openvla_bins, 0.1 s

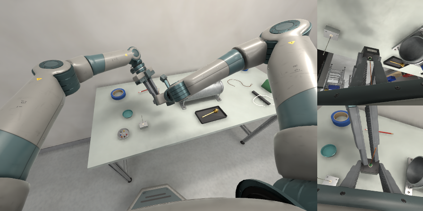R 3 -33 693, -31 9 95, 88 -35 32, 49. L -11 -58 685, 50 80 34, 54 -60 59, 18. Camera 1442, 0 -67 -74

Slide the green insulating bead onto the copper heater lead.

129 127 131 128 131 131 82 120 123 129 128 128 128 37
